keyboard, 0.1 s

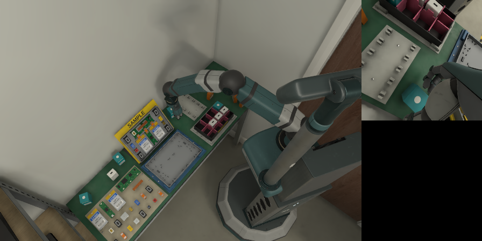R -106 1265 782, -37 80 47, 50 60 -63, 44, tips 15 8 125, 23 65 96, 5 69 101. Base. Camera 2134, -4 87 49, 100 5 0

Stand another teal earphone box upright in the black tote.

> a1 f6 x1
